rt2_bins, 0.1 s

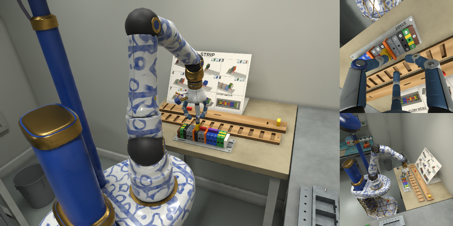R 416 125 93, 0 -1 -100, 64 77 -1, 44, tips 0 -28 145, 26 15 146, -27 16 147. Base. Camera -259 -495 675, 56 65 -51, 72 -68 -9

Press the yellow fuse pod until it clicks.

0 128 128 127 128 128 128 174 128 127 128 128 128 128 128 128 128 128 128 128
